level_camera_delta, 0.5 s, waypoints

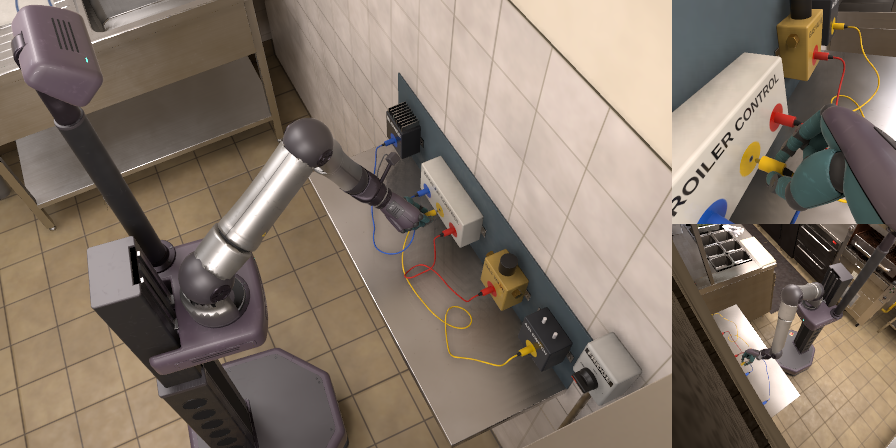R 117 1421 941, 57 75 34, 51 1 -86, 4, tips 17 34 124, 16 59 125, 6 45 62, -10 43 56, -22 42 51. Base. Camera 1541, -7 84 54, 100 9 0

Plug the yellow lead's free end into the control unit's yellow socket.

R508500504500499500496t501510497i501488496m500500500r500500500l500500500 B500500500
